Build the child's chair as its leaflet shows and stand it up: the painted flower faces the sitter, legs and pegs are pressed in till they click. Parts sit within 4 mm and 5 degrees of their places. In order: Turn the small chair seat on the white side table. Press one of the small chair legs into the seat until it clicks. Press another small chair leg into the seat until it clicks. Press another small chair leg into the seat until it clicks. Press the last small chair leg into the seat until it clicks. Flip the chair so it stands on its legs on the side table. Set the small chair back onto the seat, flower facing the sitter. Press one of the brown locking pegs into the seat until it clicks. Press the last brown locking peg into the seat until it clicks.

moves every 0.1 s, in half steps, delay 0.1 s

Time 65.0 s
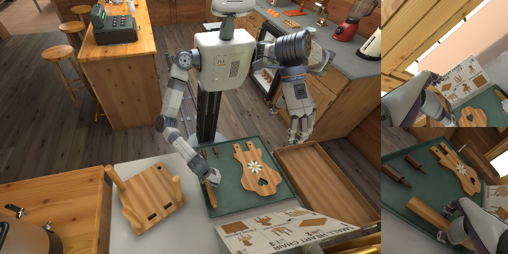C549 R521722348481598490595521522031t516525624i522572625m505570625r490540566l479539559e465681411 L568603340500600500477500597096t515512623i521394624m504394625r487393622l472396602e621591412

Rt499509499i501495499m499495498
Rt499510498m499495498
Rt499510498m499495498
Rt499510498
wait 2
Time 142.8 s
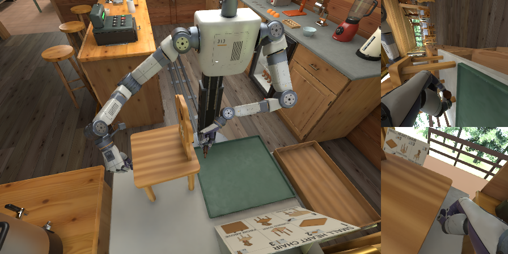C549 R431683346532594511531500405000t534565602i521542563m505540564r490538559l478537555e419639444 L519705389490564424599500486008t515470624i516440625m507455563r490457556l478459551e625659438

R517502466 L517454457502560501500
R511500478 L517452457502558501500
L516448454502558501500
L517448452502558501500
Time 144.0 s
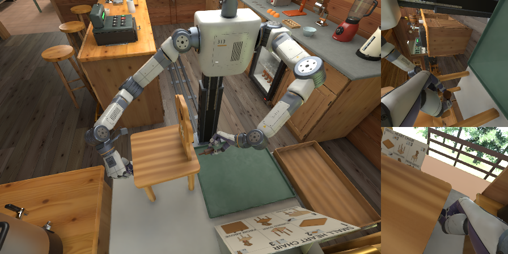C549 R434683340532594511531500405000t534565602i521542563m505540564r490538559l478537555e422640437 L522676367428564473535500407008t515470624i516440625m507455563r490457556l478459551e612596401

L459496484e466534497
L475500492500500500500
hold
hold
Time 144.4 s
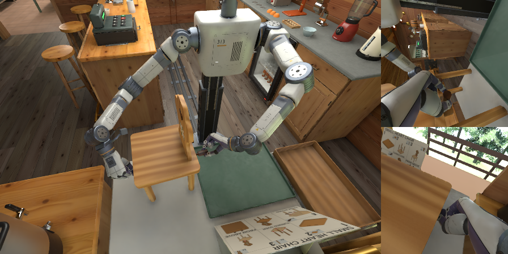C549 R433683340532594511531500405000t534565602i521542563m505540564r490538559l478537555e422640437 L515675364427564476532500405008t515470624i516440625m507455563r490457556l478459551e605602401

hold
hold
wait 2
R506500505500504500500 L495502497
R510500512 L487502494t506464483
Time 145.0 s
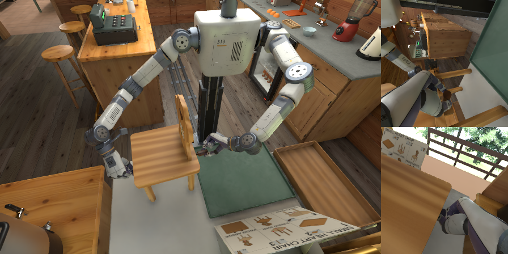C549 R433683340532594511531500405000t534565602i521542563m505540564r490538559l478537555e422640437 L515675364427564476532500405008t515470624i516440625m507455563r490457556l478459551e605602401

R510500512500504500500 L481502493e484518501
L481500493e486518502
L486500493e490516502
L487500496e490512502
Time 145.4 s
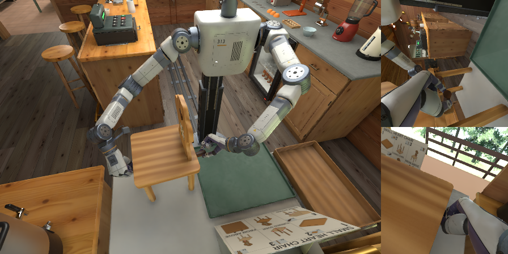C549 R435683342532594510529500404000t534565602i521542563m505540564r490538559l478537555e421640440 L512676363427564476532500405008t516470624i516440625m507455563r490457556l478459551e603604401

Le494512499
hold
hold
hold
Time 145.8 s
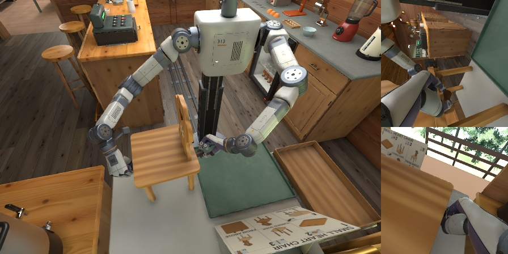C549 R435683342533594510529500404000t534565602i521542563m505540564r490538559l478537555e421640440 L510676363427564476532500405008t517470624i516440625m507455563r490457556l478459551e601606401

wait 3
L503500499
Rt501501500
Rt500501500
hold
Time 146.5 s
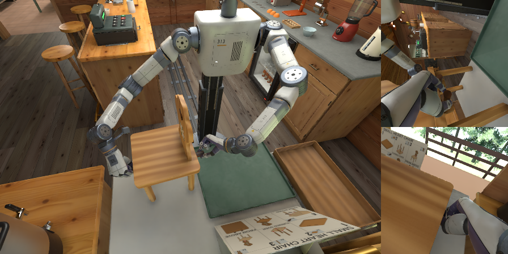C549 R435683342533594510529500404000t534565602i521542563m505540564r490538559l478537555e421640440 L511676363427564476532500405008t517470624i516440625m507455563r490457556l478459551e602606401

hold
L492500498t504465484
L485500495
L480500495e483514503
L483500494e484518501
hold
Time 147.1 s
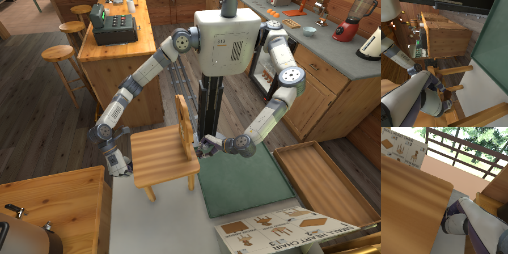C549 R435683342533594510529500404000t534565602i521542563m505540564r490538559l478537555e421640440 L509676362427564476532500405008t517470624i516440625m507455563r490457556l478459551e600607401

hold
hold
Rt501501499
L498500499
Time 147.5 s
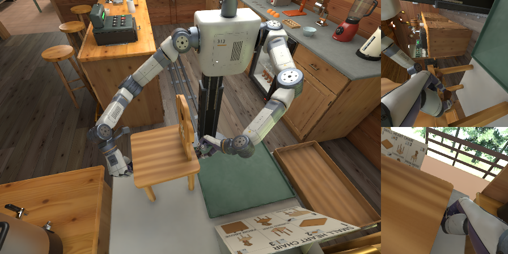C549 R435683342533594510529500404000t534565602i521542563m505540564r490538559l478537555e421640440 L507676362427564476532500405008t517470624i516440625m507455563r490457556l478459551e599609401

Rt500500499 L498500499500500500500t501481494i503519493
Lt501500500i500501500
Lt500502500i500498500
Lt500504500i500496500
Rt501501500 Lt500505499i500493499m500500502r500501502l500501501
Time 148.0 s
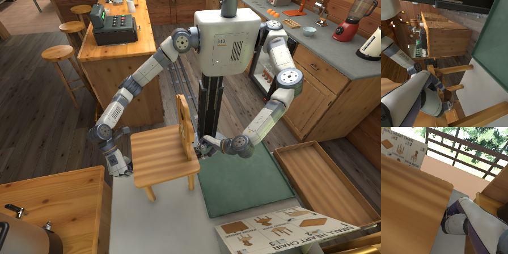C549 R435683342533594510529500404000t534565602i521542563m505540564r490538559l478537555e421640440 L507676361427564476532500405011t517472624i516437626m507455563r490457556l478459551e598609401

Lt499505500i500493500m500502506r500503503l501503503
Lt499502500i499496500m499501506r500502506l500502505
Lt499500500m499500506r500501504l500501503
Rt500501499 L505500503t499498500m499500506r500500503l500500502
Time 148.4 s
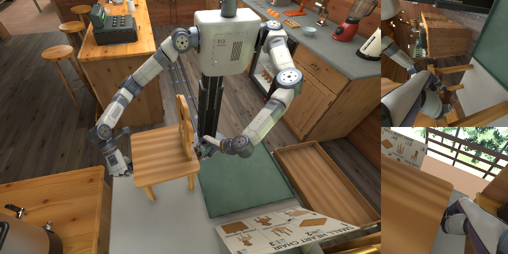C549 R435683342533594510529500404000t535565602i521542563m505540564r490538559l478537555e421640440 L507676361427564476532500405019t516477624i515431625m506456568r490460560l478461555e598609401

L512500503m500500502r499499504l500499503
L520500505m500500502e528508502
L527500509m500500502r500500502e535508501
Rt500501499 L531500510m500500502r500500502l501500501e540506504
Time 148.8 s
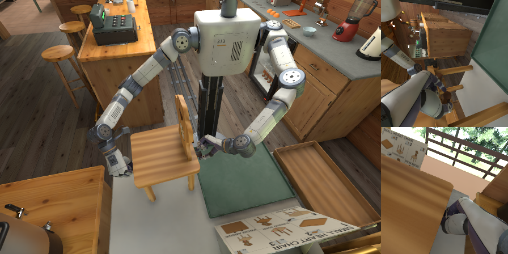C549 R435683342533594510529500404000t534565602i521542563m505540564r490538559l478537555e421640440 L509676362427564476532500405017t515475624i515431625m506456572r490459564l478460558e600609401

L527500509m500500502r500501501e530498502
L518500504
L510500503l500501501
hold
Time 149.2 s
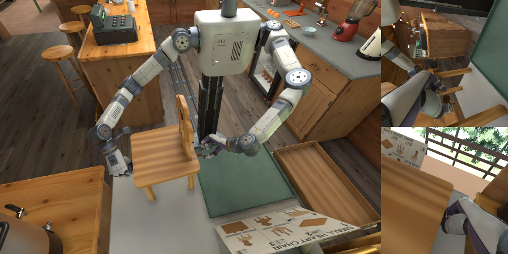C549 R435683342533594510529500404000t534565602i521542563m505540564r490538559l478537555e421640440 L514676363427564476532500405017t515475624i515431625m506456574r490460566l479460559e606610402

hold
L500500500
Rt500501500
Rt500501500
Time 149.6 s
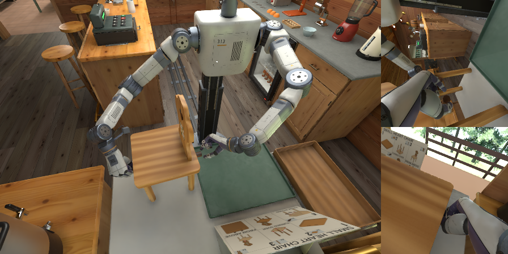C549 R435683342533594510529500404000t534565602i521542563m505540564r490538559l478537555e421640440 L514676364427564476532500405017t515475624i515431625m506456574r490460566l478461559e607609402

Rt500501500 L500500500499500502500t500496500i500505500
Rt500500499 L502500501497500505500
Rt500500499 L504502500496502513500t500496500i500506500
R502500501 L507504499494504522500t500496500i501506500
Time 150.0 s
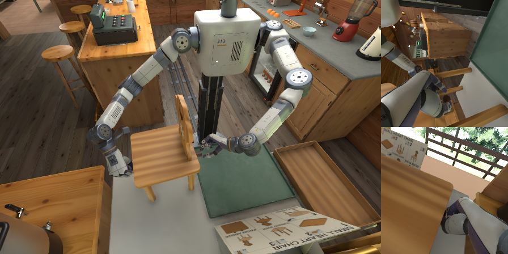C549 R435683342533594510529500404000t534565602i521542563m505540564r490538559l478537555e421640440 L514676364426563475532500405011t515472624i515435626m506456574r490460566l478461559e607610402

L510506498491504527500t500496500i501506500
L510506498490504531500i501506500
R504500502 L508506502491504531500t499496500i500506500
L506506501493504528500i500506500
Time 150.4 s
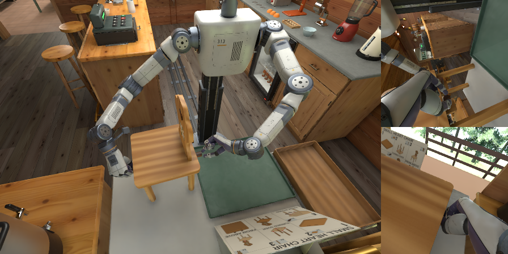C549 R435683342533594510529500404000t534565602i521542563m505540564r490538559l478537555e421640440 L515676363416548475529500404004t515468624i516441626m506456574r490460566l478461559e611617404

L504504500494502522500t500496500i501506500
L504502500495502515500t500496500i501505499
R504498500t501501500 L503500499t500496500
L496500498498500504500t500496500
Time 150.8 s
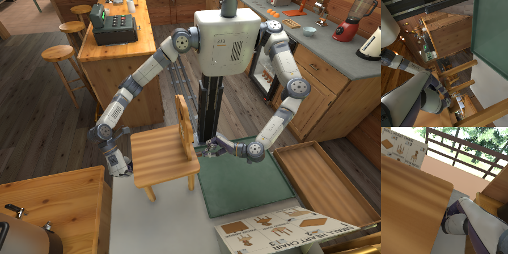C549 R435683342533594510529500404000t534565602i521542563m505540564r490538559l478537555e421640440 L516676363410535475527500404000t515463624i517449625m506456574r490460566l478461559e612623407

R506498501 L490500497t500496500
L486500497t500495500i500501500
R508500502 L484500497t500498499i500501500
R510500503 L482498496t501492497i501508497m500500498r500500499l501500499
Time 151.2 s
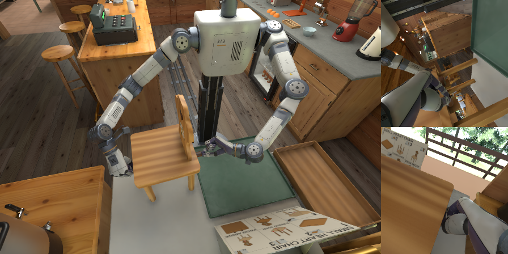C549 R435683342533594510529500404000t534565602i521542563m505540564r490538559l478537555e421640440 L514676363410535474527500404000t515460625i517448625m506456574r490460566l478461559e611624407

R512500503 L478498494t501490497i501509497m500500497r500500497l501499498
R512500503 L474498494t501488496i501510496m500500497l501500497
R513500504 L470498494t502487495i502510496m500500497r500500497
R514500503499500502500t503501499 L471498495t502486495i502510496m500500497r500500497l500500498
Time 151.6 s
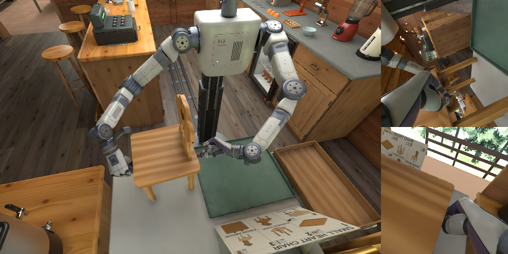C549 R436683342533594510529500404000t533565602i521542563m505540564r490538559l478537555e421640440 L512676362410535474527500404000t515461625i517451625m506456571r490460563l479461557e608624406

R516500503 L478498496t502485494i502511495m500500497l500500498
R518500504t504501498 L479496498t502483494i502512495m500500497r500500497l501499498
R518500504 L477498498t502482493i502513494m500500497r500499497l501499498
Lt502481493i502514494m500500497l501499498
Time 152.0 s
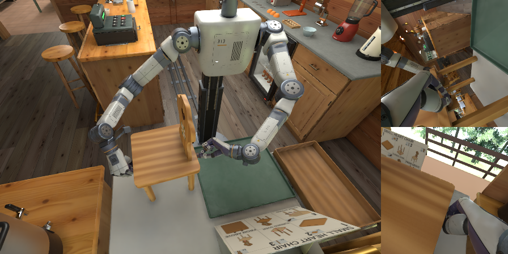C549 R436683342533594510528500404000t532565602i520542563m505540564r490538559l478537555e421641441 L510676361410535474527500404000t516462625i518452624m506456568r490460560l479460555e606625406

Rt505501498 Lm500500497r500499498l500499498
Lm500500497r500499498
Rt506501498 Lm500499498l500499498
Lr500499498l500499499
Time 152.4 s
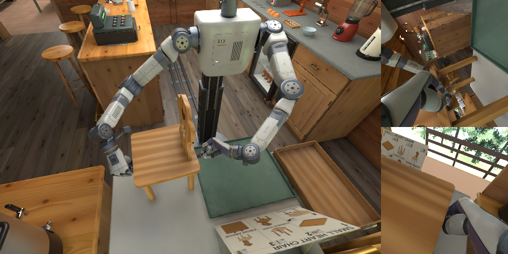C549 R436683342534594510529500404000t532565602i520542563m505540564r490538559l478537555e421641441 L510676361410535474528500404000t516462625i519453624m506456564r490459558l479459552e606625406

R513500500 L484498501m500499499r500499499
R509500500t507501498 L493498501
R503500499499500502500 L503500504r499499499
R496500498 L513500504
R495498497 L519500507500500500500
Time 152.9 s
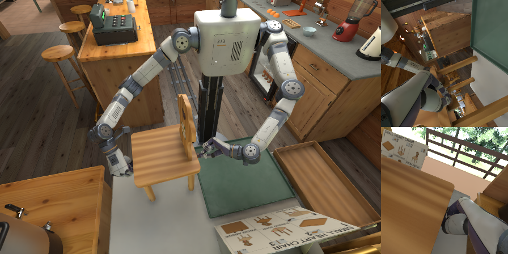C549 R436683342534593510529500404000t536565601i521542563m505540564r490538559l478537555e421641440 L511676361410535474528500404000t516461625i519452624m506455563r490458556l478458551e607625406

R494498499 L520500505
Rt502501500 L514500503501500498500
Rt501501500 L506500501
hold
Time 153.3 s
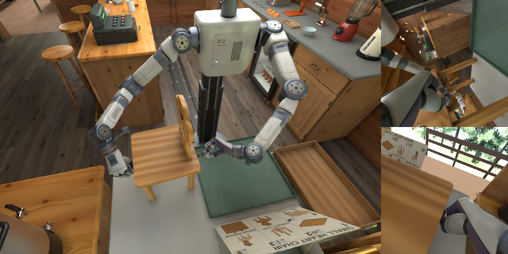C549 R435683342534594510529500404000t538566600i521542563m505540564r490538559l478537555e421641440 L514677362410535474528500404000t515460624i519452625m506455563r489457556l478458551e610624407

R500496500500500500500
Rt499500500
Lt502487495i500510495m500500499r500499499l500499499
Rt499500501 Lt501496499i499500500m500499498r500499498l500499498
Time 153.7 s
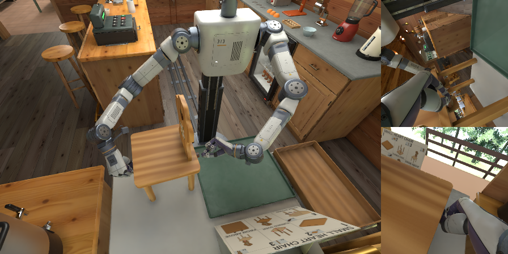C549 R434683342534594510529500404000t538566601i521542563m505540564r490538559l478537555e421640440 L514677362410535474528500404000t515460624i519452625m506455563r489457556l478458551e610624407

Rt498500500 Lt500497499m500500501r500500501l500501500
Lm500501504r500501503l501502502
Rt498500500 Li500502499m500502505r500501504l501502504
R498496499 L504500502m500501504r500500502l500501501
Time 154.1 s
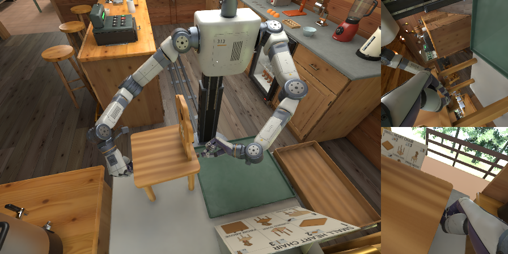C549 R435683342534594510529500404000t535566602i521542563m505540564r490538559l478537555e421640440 L514677362410535474528500404000t514461624i518449626m506455563r490457556l478459551e610624407

R486488497 L515498505t500503500i499495501m500501503r500500502l500500502
R470474498 L531496513t500515500i498483501m500500506r500500502l500500502
R456450512 L552488525t500522500i498475500m500500506r500503505l501501506
R451430532 L567478541t500520500i498478499m500500506
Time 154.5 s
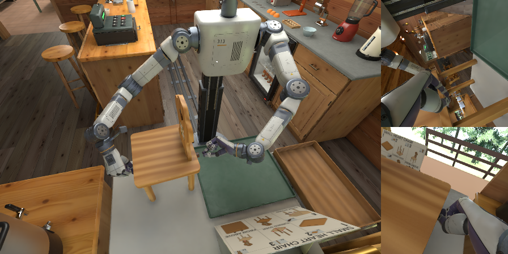C549 R432681341534594510529500404000t535566602i521542563m505540564r490538559l478537555e421639439 L516676363410535474528500404000t514464624i517444626m506457569r490458560l478459554e613624407

R456416550 L573470551i499487499m500500502r500502504
R463414558 L568466556t501504500m500500502
R474430549 L553472546r500500502l500500501
R481450535 L536480531r500499501
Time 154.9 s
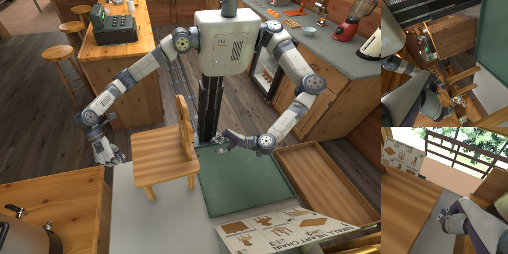C549 R424667349533594509529499404000t535566602i521542563m505540564r490538559l478537555e414632446 L529672371410535474528500404029t514483624i515423625m506456574r490461564l479461559e631620411

R491476518 L519492516i500501500r500499501
hold
hold
hold
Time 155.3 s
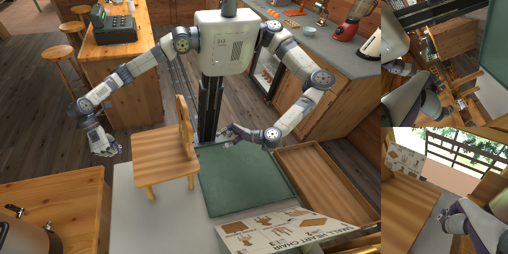C549 R422660354534594510529499404000t535566602i521542563m505540564r490538559l478537555e412629450 L534669376410535474528500404029t515483624i515423625m506456575r490460566l478461559e638618414

hold
hold
hold
hold
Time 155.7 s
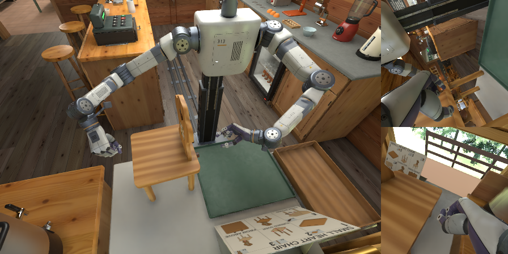C549 R422660354534594510529500404000t535566602i521542563m505540564r490538559l478537555e412629450 L534669376410535474528500404028t515483624i515423625m506456575r490460566l478461559e637618414

hold
hold
hold
hold
